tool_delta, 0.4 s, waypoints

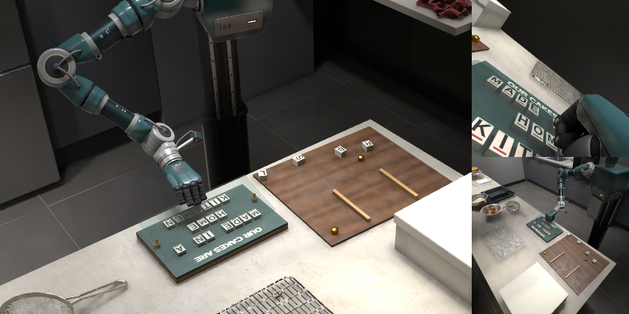R -179 1223 1536, 23 90 -37, 48 -44 -76, 0, tips 17 35 107, 21 42 64, 6 38 68, -10 40 66, -21 39 60. Base. Camera 1268, -4 57 82, 100 7 0

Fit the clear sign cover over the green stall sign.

R499494503509499500501t500501499i500500500m500500500r500500500l500500500 B500500500
